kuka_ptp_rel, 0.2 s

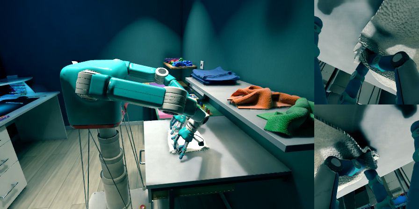R joints 79 30 -101 69 122 -80 -145, 395 -146 782, -56 2 -83, -82 -17 55, 1, tips 0 -11 120, 75 0 122, 0 4 124, -80 0 120. L joints 82 16 -103 55 -54 81 33, 403 73 780, -55 1 -84, 82 -20 -54, 0, tips 0 11 120, 75 0 122, 0 -3 123, -79 0 121. Torso joints 438. Base. Camera 267 -899 1298, 4 94 -33, 100 -5 -3

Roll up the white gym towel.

R: PTP_REL {A1 1.28, A2 -0.35, A3 -1.65, A4 0.12, A5 1.73, A6 0.05, A7 -0.42}
R: GRIP(0.0)
L: PTP_REL {A1 0.53, A2 0.84, A3 0.06, A4 1.94, A5 0.05, A6 -0.47, A7 0.94}
L: GRIP(0.0)
SET_torso({t1 -3.6})
